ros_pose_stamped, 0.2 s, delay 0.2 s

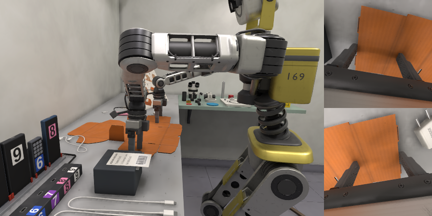R 471 -332 22, 1 -11 -99, 10 -99 11, 91. L 425 117 21, -1 11 -99, 11 -99 -11, 90. Base. Camera 140 786 354, 26 -94 -23, -96 -28 2
right_pose: {position: {x: 0.4714, y: -0.3321, z: 0.0218}, orientation: {x: 0.997, y: 0.049, z: 0.003, w: 0.057}}
right_gripper: {position: 0.0910}
left_pose: {position: {x: 0.4252, y: 0.1165, z: 0.0207}, orientation: {x: -0.997, y: -0.054, z: 0.002, w: 0.053}}
left_gripper: {position: 0.0902}
base: {forward: 0.0000, left: 0.0000, turn_left: 0.000}

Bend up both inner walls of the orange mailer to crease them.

right_pose: {position: {x: 0.4697, y: -0.3115, z: 0.0585}, orientation: {x: 0.998, y: 0.052, z: 0.002, w: 0.027}}
right_gripper: {position: 0.0904}
left_pose: {position: {x: 0.4269, y: 0.0967, z: 0.0582}, orientation: {x: -0.998, y: -0.051, z: 0.000, w: 0.030}}
left_gripper: {position: 0.0898}
